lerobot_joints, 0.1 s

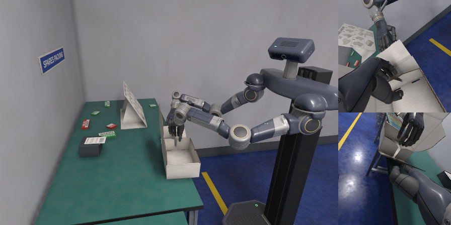R joints 48 56 -28 52 68 -103 -77, 526 -382 864, -3 13 -99, 45 89 10, 47, tips 53 88 74, 27 145 95, 5 154 101, -17 145 98, -39 124 84. L joints -9 78 -60 39 86 -73 -49, 567 -149 928, 1 0 -100, -1 100 0, 44, tips 15 -18 124, 21 -77 126, 4 -77 125, -13 -77 122, -28 -79 109. Torso joints 532. Base. Camera 863 977 1552, -19 -91 -38, -98 20 1
{"right_j1.pos": 48.4, "right_j2.pos": 55.9, "right_j3.pos": -27.6, "right_j4.pos": 52.0, "right_j5.pos": 67.8, "right_j6.pos": -103.4, "right_j7.pos": -76.9, "right_grip.pos": 48, "right_thumb_x.pos": 52.7, "right_thumb_y.pos": 88.3, "right_thumb_z.pos": 73.6, "right_index_x.pos": 27.1, "right_index_y.pos": 145.3, "right_index_z.pos": 95.0, "right_middle_x.pos": 4.7, "right_middle_y.pos": 154.3, "right_middle_z.pos": 100.7, "right_ring_x.pos": -17.5, "right_ring_y.pos": 144.8, "right_ring_z.pos": 97.6, "right_little_x.pos": -39.0, "right_little_y.pos": 123.9, "right_little_z.pos": 84.4, "left_j1.pos": -9.4, "left_j2.pos": 78.3, "left_j3.pos": -59.9, "left_j4.pos": 39.0, "left_j5.pos": 85.8, "left_j6.pos": -72.8, "left_j7.pos": -48.8, "left_grip.pos": 46, "left_thumb_x.pos": 15.0, "left_thumb_y.pos": -17.9, "left_thumb_z.pos": 124.4, "left_index_x.pos": 21.0, "left_index_y.pos": -77.3, "left_index_z.pos": 125.8, "left_middle_x.pos": 3.8, "left_middle_y.pos": -76.8, "left_middle_z.pos": 125.0, "left_ring_x.pos": -12.8, "left_ring_y.pos": -76.6, "left_ring_z.pos": 122.1, "left_little_x.pos": -27.6, "left_little_y.pos": -79.4, "left_little_z.pos": 109.2, "t1.pos": 532.0, "forward.pos": 0.0, "left.pos": 0.0, "turn_left.pos": 0.0}

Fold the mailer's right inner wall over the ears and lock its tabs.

{"right_j1.pos": 48.3, "right_j2.pos": 56.0, "right_j3.pos": -27.6, "right_j4.pos": 52.0, "right_j5.pos": 67.8, "right_j6.pos": -103.4, "right_j7.pos": -76.9, "right_grip.pos": 48, "right_thumb_x.pos": 53.6, "right_thumb_y.pos": 88.3, "right_thumb_z.pos": 74.6, "right_index_x.pos": 27.1, "right_index_y.pos": 147.7, "right_index_z.pos": 91.1, "right_middle_x.pos": 4.2, "right_middle_y.pos": 153.3, "right_middle_z.pos": 102.3, "right_ring_x.pos": -17.3, "right_ring_y.pos": 144.3, "right_ring_z.pos": 97.7, "right_little_x.pos": -39.0, "right_little_y.pos": 124.7, "right_little_z.pos": 83.2, "left_j1.pos": -6.5, "left_j2.pos": 80.4, "left_j3.pos": -58.9, "left_j4.pos": 39.7, "left_j5.pos": 87.1, "left_j6.pos": -76.4, "left_j7.pos": -49.6, "left_grip.pos": 46, "left_thumb_x.pos": 14.8, "left_thumb_y.pos": -17.7, "left_thumb_z.pos": 124.4, "left_index_x.pos": 21.0, "left_index_y.pos": -76.8, "left_index_z.pos": 125.8, "left_middle_x.pos": 3.8, "left_middle_y.pos": -76.8, "left_middle_z.pos": 125.0, "left_ring_x.pos": -12.8, "left_ring_y.pos": -76.5, "left_ring_z.pos": 122.1, "left_little_x.pos": -27.7, "left_little_y.pos": -79.1, "left_little_z.pos": 109.5, "t1.pos": 531.5, "forward.pos": -0.1, "left.pos": 0.1, "turn_left.pos": 0.0}
